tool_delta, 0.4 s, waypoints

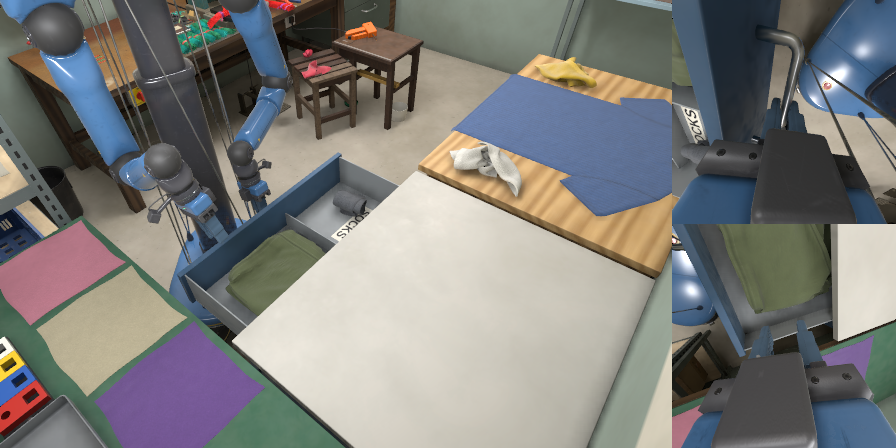R -318 779 724, 32 94 -9, 71 -30 -64, 36. L -270 994 1012, 17 98 -14, -75 22 62, 12. Base. Camera 1047, -2 72 69, 100 3 0

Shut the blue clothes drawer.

R500502501500500500500 L499492501502500500488 B512504500
